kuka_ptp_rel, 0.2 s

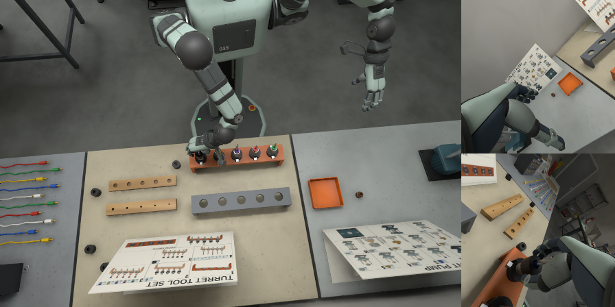R joints 127 -11 23 103 53 -39 102, 430 -204 150, 0 -1 -100, -29 -96 1, 39, tips 13 14 104, 20 65 105, 5 65 106, -8 35 52. L joints 156 -14 -59 124 -56 -11 -15, 430 346 354, 0 0 -100, -100 0 0, 81, tips 13 10 103, 18 -89 104, 3 -89 105, -11 -90 102. Torso joints 760. Base. Camera 785 -162 1087, -33 7 -94, 23 97 0

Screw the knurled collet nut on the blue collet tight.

R: PTP_REL {A1 3.55, A2 -0.33, A3 0.84, A4 10.14, A5 -2.87, A6 16.59, A7 -11.51}
R: GRIP(37.6)
R: SET_ring({ring_x 0.0, ring_y -0.4, ring_z 1.1})
L: PTP_REL {A1 -0.20, A2 0.01, A3 0.13, A4 0.01, A5 0.07, A6 0.23, A7 0.02}
SET_torso({t1 1.2})
